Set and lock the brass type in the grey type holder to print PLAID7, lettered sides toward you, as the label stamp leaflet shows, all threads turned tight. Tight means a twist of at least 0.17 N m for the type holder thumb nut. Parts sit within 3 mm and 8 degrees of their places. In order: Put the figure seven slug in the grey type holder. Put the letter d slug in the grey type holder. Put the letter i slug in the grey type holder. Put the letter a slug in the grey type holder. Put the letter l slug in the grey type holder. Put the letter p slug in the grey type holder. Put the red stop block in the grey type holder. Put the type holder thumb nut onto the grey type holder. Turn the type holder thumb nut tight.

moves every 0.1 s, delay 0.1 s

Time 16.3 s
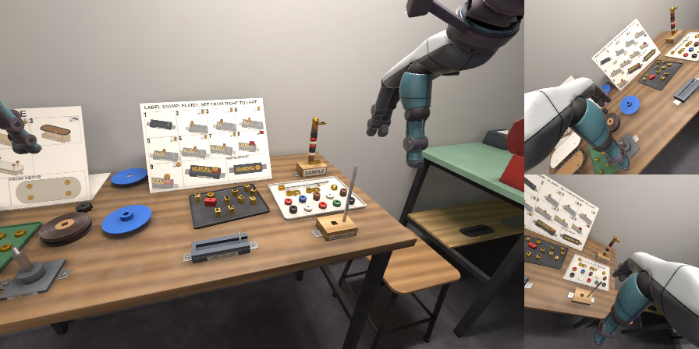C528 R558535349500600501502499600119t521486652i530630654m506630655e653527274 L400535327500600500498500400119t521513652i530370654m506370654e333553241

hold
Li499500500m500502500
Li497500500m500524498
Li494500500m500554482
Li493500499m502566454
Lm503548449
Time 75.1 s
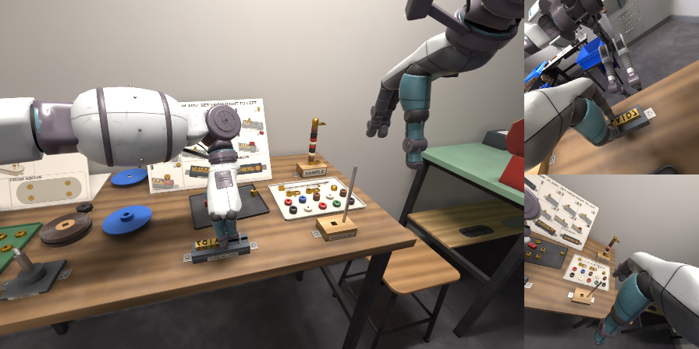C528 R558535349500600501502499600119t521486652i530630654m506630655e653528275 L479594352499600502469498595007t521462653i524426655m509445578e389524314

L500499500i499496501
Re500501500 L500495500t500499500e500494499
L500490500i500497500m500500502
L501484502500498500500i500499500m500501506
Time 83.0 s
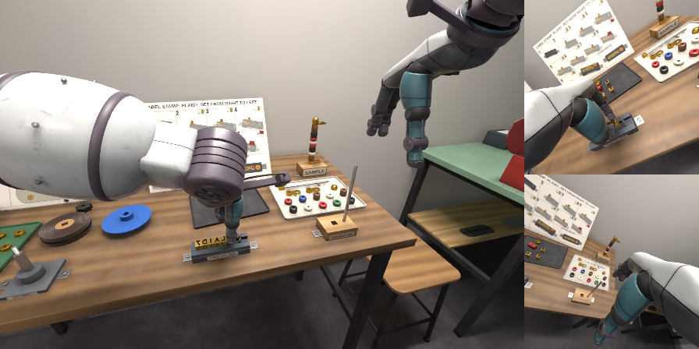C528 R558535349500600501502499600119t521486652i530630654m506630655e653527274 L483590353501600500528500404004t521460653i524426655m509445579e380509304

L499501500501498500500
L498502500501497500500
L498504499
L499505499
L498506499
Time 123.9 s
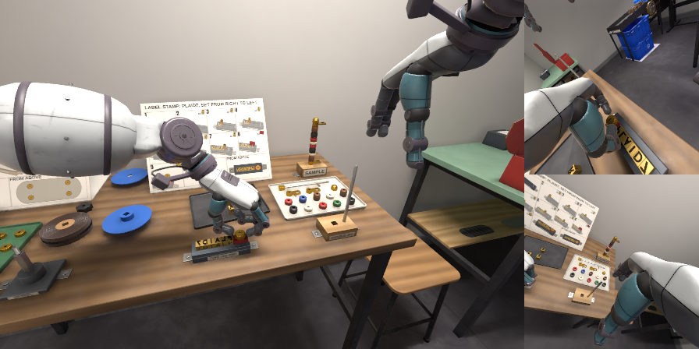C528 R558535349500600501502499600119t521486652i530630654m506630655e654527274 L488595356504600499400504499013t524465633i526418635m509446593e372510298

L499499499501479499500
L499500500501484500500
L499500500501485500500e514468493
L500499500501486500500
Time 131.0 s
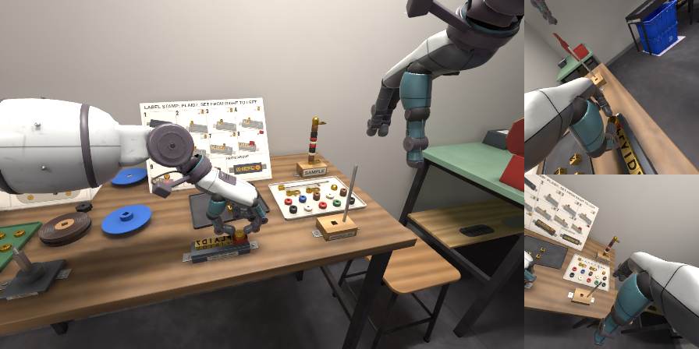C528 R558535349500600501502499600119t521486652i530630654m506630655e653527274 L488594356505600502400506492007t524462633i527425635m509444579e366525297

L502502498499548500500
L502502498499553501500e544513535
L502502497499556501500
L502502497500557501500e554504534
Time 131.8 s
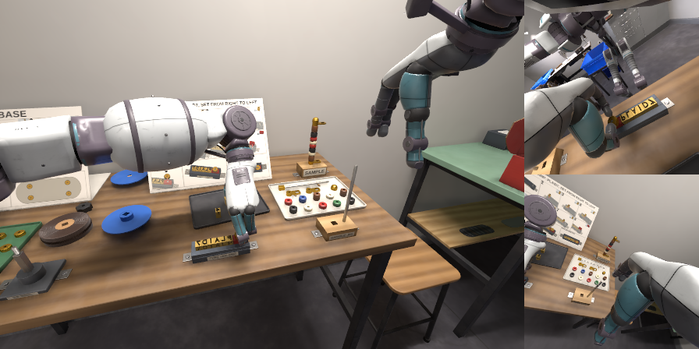C528 R558535349500600501502499600119t521486652i530630654m506630655e653527274 L490595354504600496483505598008t524463633i527425635m509444579e399533320

Re500501500 L499501497501557502500e546446507
L498501498501557502500e542436500
L498500499501551502500e529453497
L498500499501543502500
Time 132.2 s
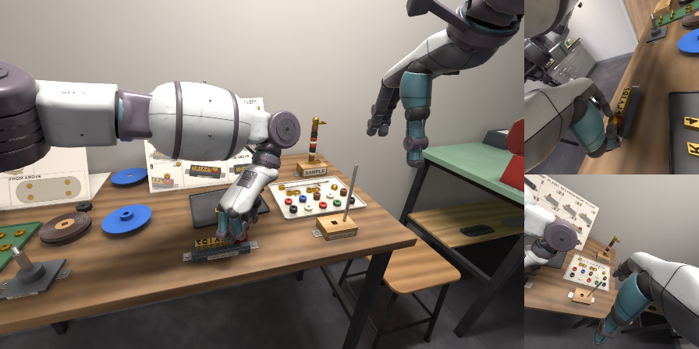C528 R558535349500600501502499600119t521486652i530630654m506630655e653527274 L489595353500600496560503580008t525463633i527426635m509444579e416515324

L498500500501528502500e508490499
L499500500502513502500
hold
Lt501494498i501506498
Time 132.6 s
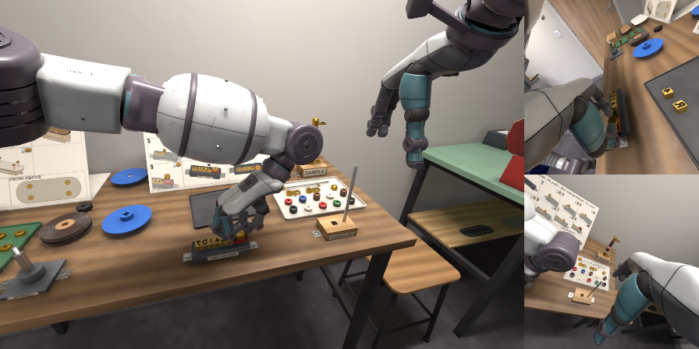C528 R558535349500600501502499600119t521486652i530630654m506630655e653527274 L489595353497600498588504547008t525463633i527425635m509444579e421509323

L500500500500500500500t500496498i500504498
hold
Lt500497499i500502499
L500500500500498500500t500499500i500501500
L500500500500496500500t500501500i501500500
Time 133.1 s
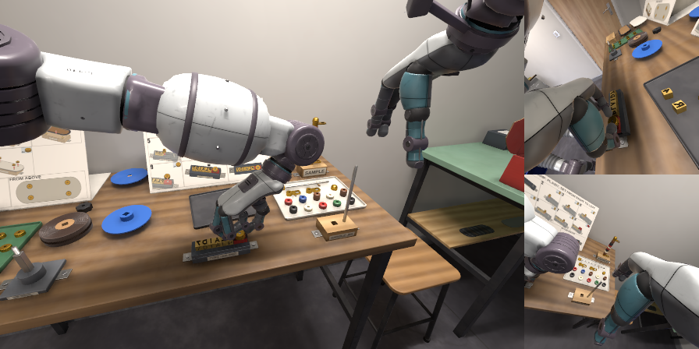C528 R558535349500600501502499600119t521486652i530630654m506630655e653527274 L488595353496600499588504547008t525463633i527425635m509444579e421509323

L500500501500492500500i500499500
L500500501500486500500t500502500i500498500
L501501501500476499500i500498500e497506501
L501501501499466499500t500504500i499494500m500501506
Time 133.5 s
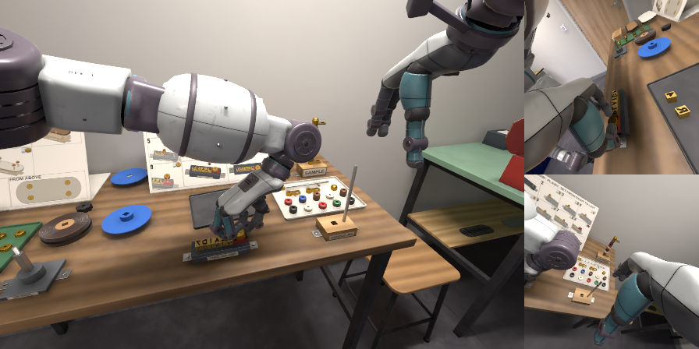C528 R558535349500600501502499600119t521486652i530630654m506630655e653527274 L489594353496600498582504557009t525464633i527425636m509444579e420510323

L501500502499455499500t500502500m500500507e488507499
L501500502499447500500t499500500m500500507
L501500502499443500500t500499500m500500507e470505492
L500502502499442499500m500501506e461505488
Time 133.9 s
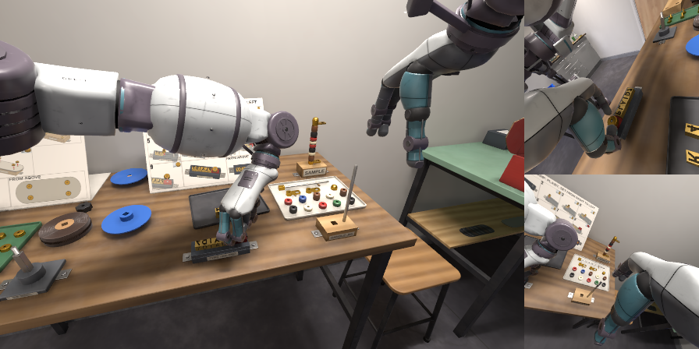C528 R558535349500600501502499600119t521486652i530630654m506630655e653527274 L489595353498600497536504593014t524466633i526419636m509445586e415513323

L500500503500442499500m500501505e450513484
L499500503500442498500
L498500503500442498500e437519473
L497499502500442498500
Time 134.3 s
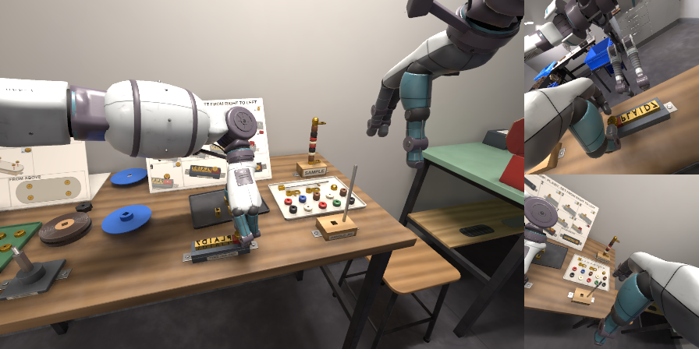C528 R558535349500600501502499600119t521486652i530630654m506630655e653527274 L490595354501600496456504590013t524466633i526419636m509446592e398517317

L498499501500443498500e445498464
L498498501501444498500
L498498500501449498500e464474464
L498498500502454498500
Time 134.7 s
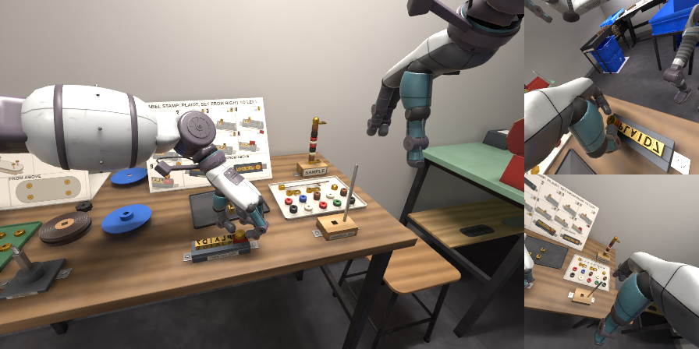C528 R558534349500600501502499600119t521486652i530630654m506630655e653527274 L489595356503600498405503530013t524466633i526419636m509446592e377516304

L498499500502460498500e492454474
L499499499501467499500
L499499499501473499500e513450485
L500500499502475500500e525445488
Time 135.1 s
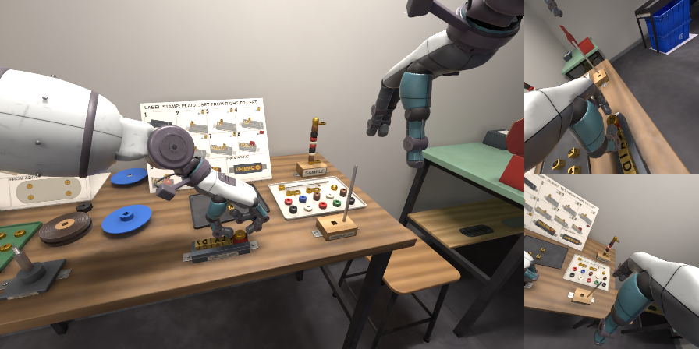C528 R558535349500600501502499600119t521486652i530630654m506630655e653527274 L488595356505600501404505473013t524466633i526419636m509446593e373499294

L499500499502480500500
L499499499501489500500
L499499500
hold
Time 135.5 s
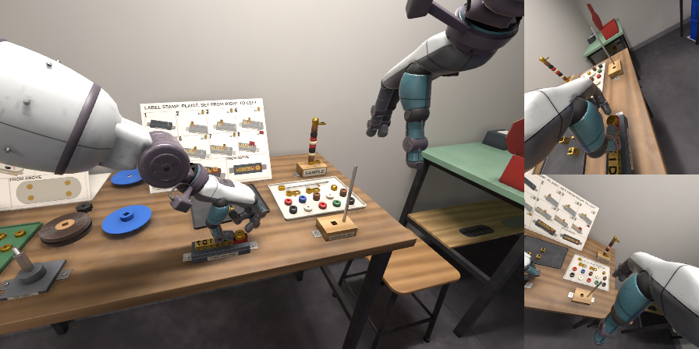C528 R558535349500600501502499600119t521486652i530630654m506630655e653527275 L488595356505600503415506448013t524466633i526419636m509446593e382481290

hold
hold
hold
Le496505500
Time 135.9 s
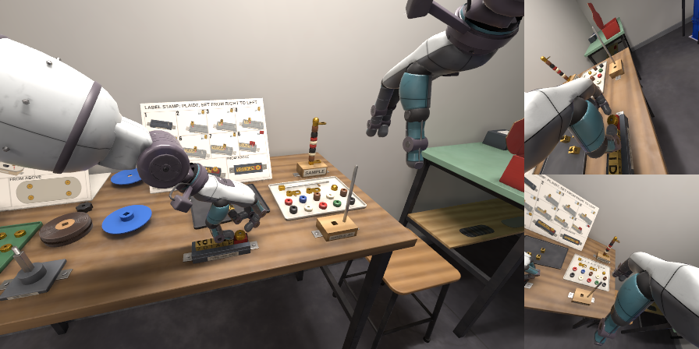C528 R558535349500600501502499600119t521486652i530630654m506630655e653527274 L488595356505600503415506448013t524466633i526419636m509446593e383480290

Le489514501
Le481522501
Le480526502
L500500500e479530502
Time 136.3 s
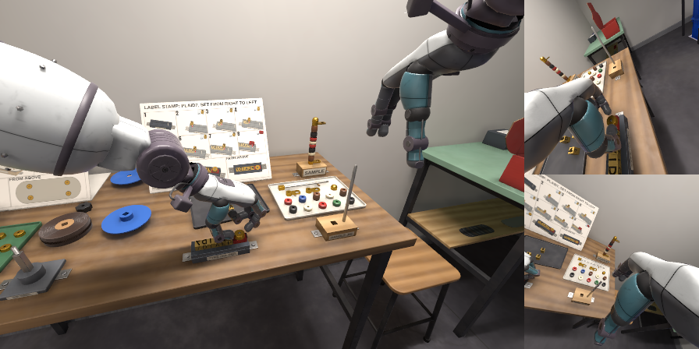C528 R558535349500600501502499600119t521486652i530630654m506630655e653527274 L488595356505600503415506448013t524466633i526419636m509446593e379484290

Le480532502
Le480532501
Le481533501
Le483533501
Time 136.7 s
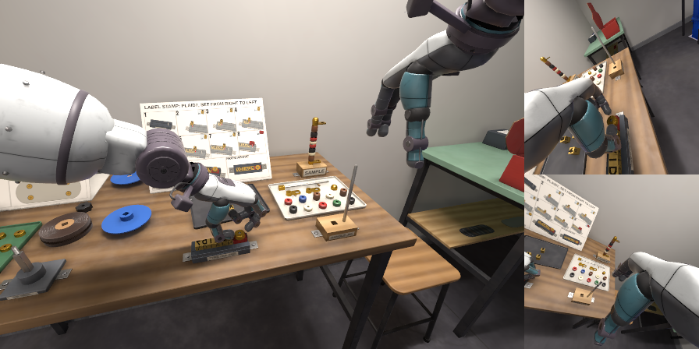C528 R558535349500600501502499600119t521486652i530630654m506630655e653527274 L488595356504600503415505448013t524466633i526419636m509446593e371497291

Le484535501
Le486534501
Le488533501
L501500500e489534501
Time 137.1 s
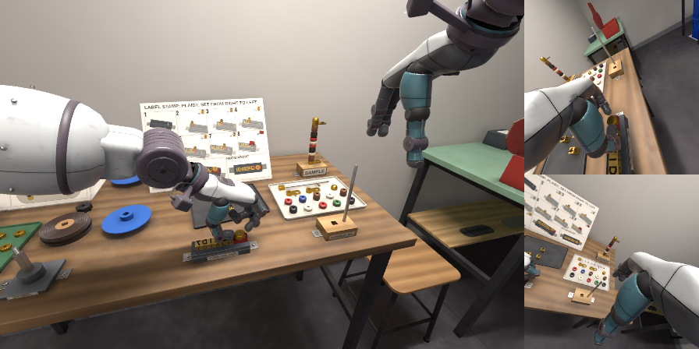C528 R558535349500600501502499600119t521486652i530630654m506630655e653527274 L488595356504600503415505448013t524466633i526419636m509446593e365511292

Le491533501
L500500500e493532501
Re500500500 Le494532500
L500500500e494533500
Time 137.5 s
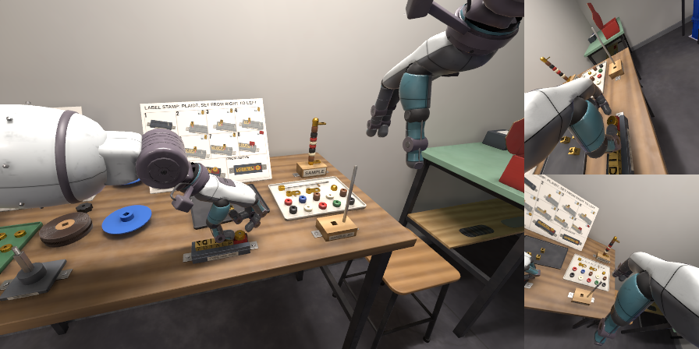C528 R558535349500600501502499600119t521486652i530630654m506630655e653527274 L488595356504600503415505448013t524466633i526419636m509446593e362524292

Le496525500
hold
hold
hold
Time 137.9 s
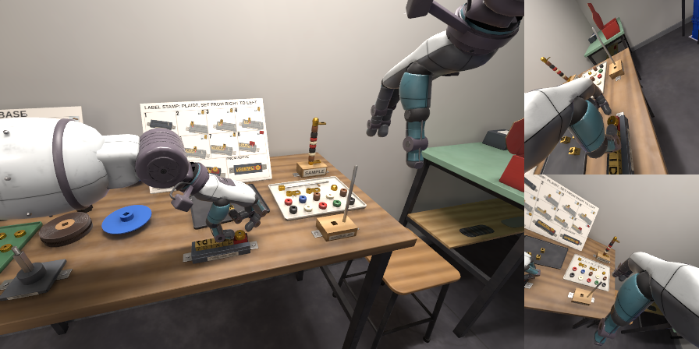C528 R558535349500600501502499600119t521486652i530630654m506630655e653527274 L488595356505600503415505448013t524466633i526419636m509446593e360534292

hold
hold
L500500501501499500500
L500500501501497500500
L500500500500492499500
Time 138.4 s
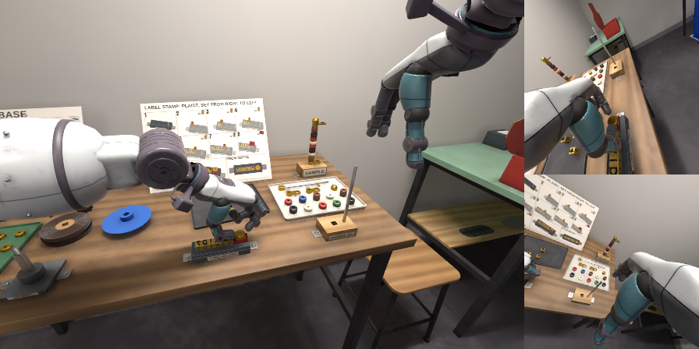C528 R558535349500600501502499600119t521486652i530630654m506630655e653527274 L488595356505600504415506447013t524466633i526419636m509446593e360534292

L499500500500487500500
L499500499500477500500e500506501
L499500499500469500500
L499500499500463500500
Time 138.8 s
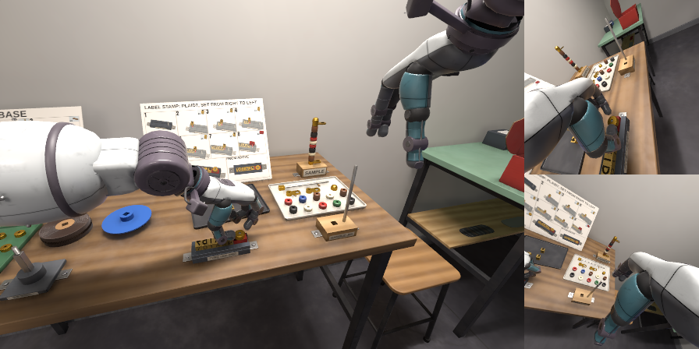C528 R558535349500600501502499600119t521486652i530630654m506630655e653527274 L487595356504600504431506428013t524466633i526419636m509446593e360534292

L499499499501460500500e518497517
L500500498501457501500
L500500498500452501500e539495534
L501501498500446501500
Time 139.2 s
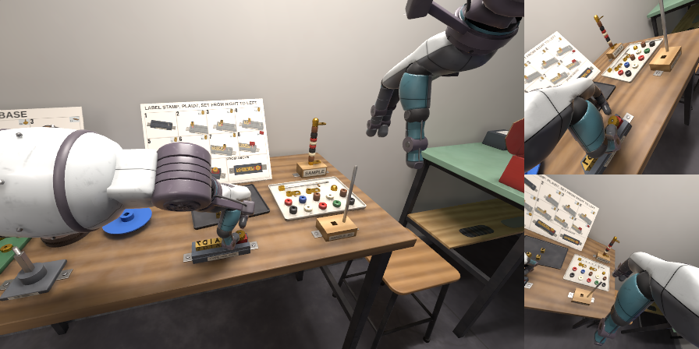C528 R558535349500600501502499600119t521486652i530630654m506630655e653527274 L487595356503600505482505402013t524466633i526419636m509446593e366535298

L502500498500443502500e561496545
L502500498500442502500e563498542
L502500497499445503500e562499536
L503501497498449503500e559480528
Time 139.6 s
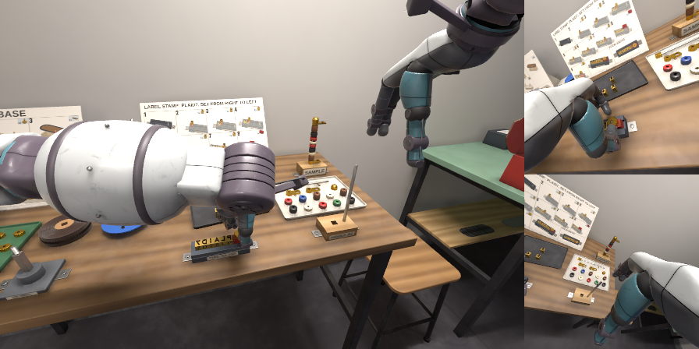C528 R558535349500600501502499600119t521486652i530630654m506630655e653527274 L487595354501600505558504419013t524466633i526419636m509446593e386534314

L503500498498448503500
L503498499499445503500
L503498499499454502500e543454507
L502498499499473502500e526468502
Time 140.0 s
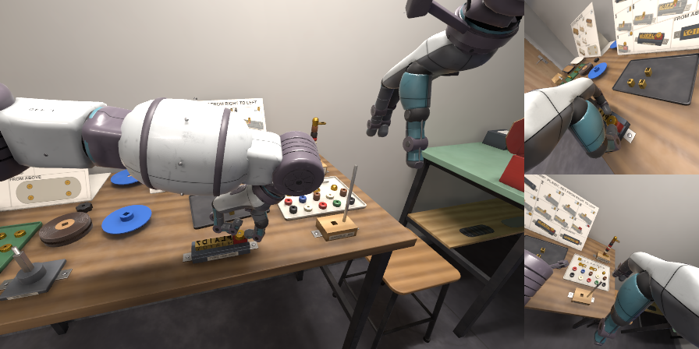C528 R558535349500600501502499600119t521486652i530630654m506630655e653527274 L488595354497600502598504480013t524466633i526419636m509446593e407523322

L500499499498487501500e514482500
L499500499498491500500e509490500
L501500500499492500500e514479498
L504501499499493500500e527450491
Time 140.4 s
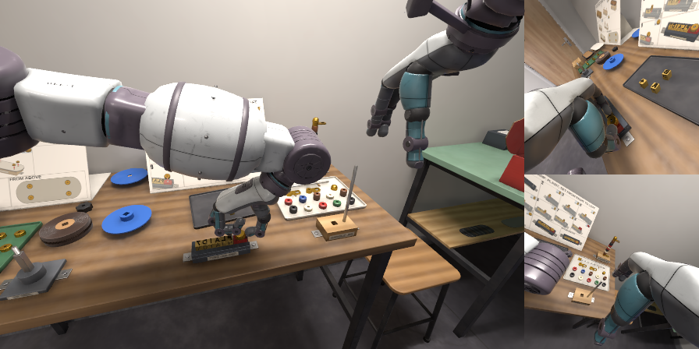C528 R558535349500600501502499600119t521486652i530630654m506630655e653527274 L488595353496600500600504501013t524466633i526419636m509446593e415513323

L501500499499492501500e536432484
L499497500500491500500e533442483
L498497501500492500500e524464488
L498499501500495500500
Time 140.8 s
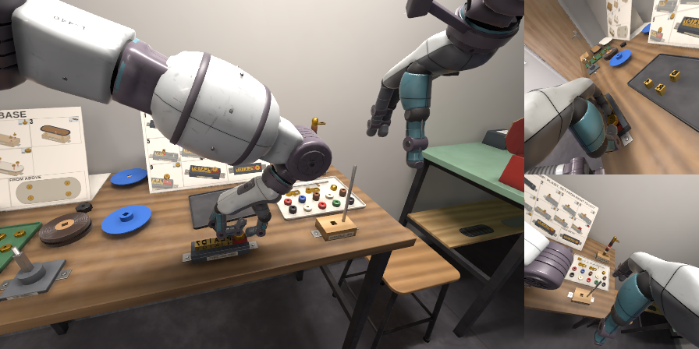C528 R558535349500600501502499600119t521486652i530630654m506630655e653527274 L488595353496600500599504511013t524466633i526419636m509446593e427492318

L499500501
Le501498499
hold
hold
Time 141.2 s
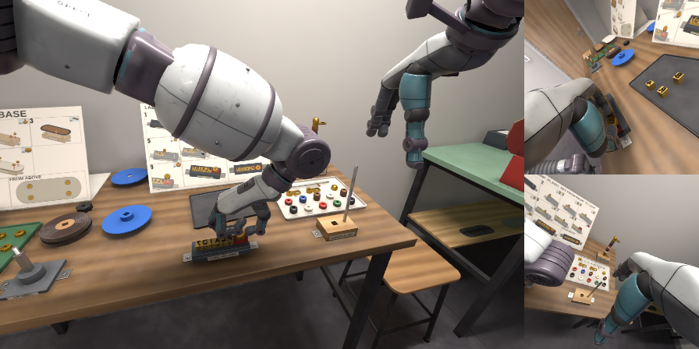C528 R558535349500600501502499600119t521486652i530630654m506630655e653527274 L488595353496600500599504515013t524466633i526419636m509446593e430488316

L501500499500501500500t499498500i500502500
Lt500495500i501505500
L500500500500503500500i501505500
L500500500500505500500i501505500
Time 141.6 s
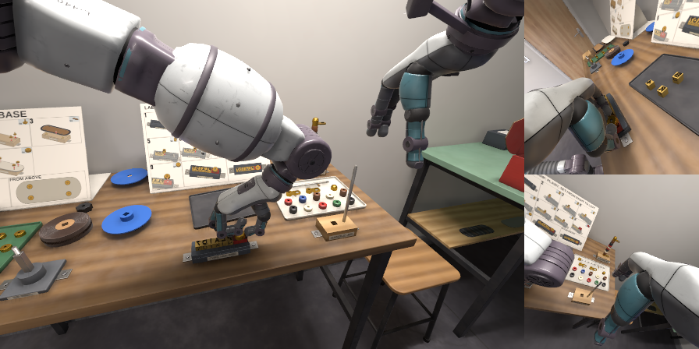C528 R558535349500600501502499600119t521486652i530630654m506630655e653527274 L488595353496600500599504514009t524463633i526422636m509446593e431487316

L499500500500509500500t500503500i500505500
L499500500500514500500t500502499i500501499
L499501500500524499500t500498498i500503498m500500498e484502498
L499501500500534499500t500497499m500500497e472508498
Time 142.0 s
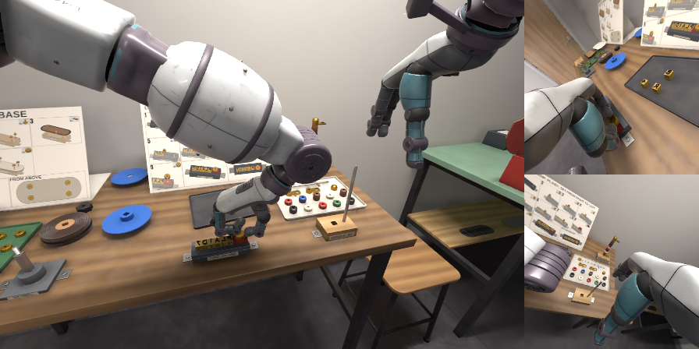C528 R558535349500600501502499600119t521486652i530630654m506630655e653527274 L488595353496600500600504498008t524464633i526425636m509446592e429487316

L498501501500545500500i501504499m500500496e456517498
L498501502501554500500t500498500m500500497
L498501502501558499500m500500497
L498501502501559499500t501497499e440501475
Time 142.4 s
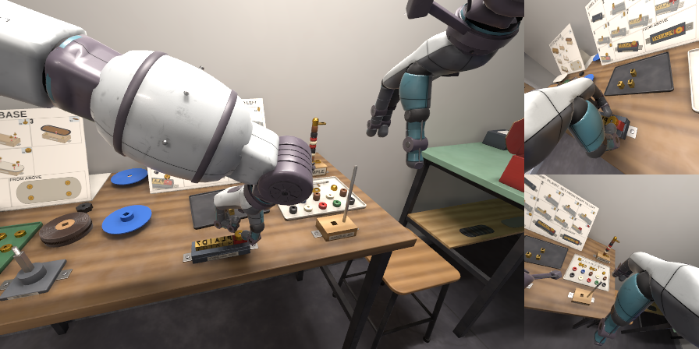C528 R558535349500600501502499600119t521486652i530630654m506630655e653527274 L487595354496600503577505436007t524463633i527425635m509446588e414491314

L499502502501559499500m500500498e436506471
L499502502500559499500t500496498i500504498m500499498e434510467
L500501502500556499500t501494498i501506498m500499498
L500501502500552498500m500500497e448514469
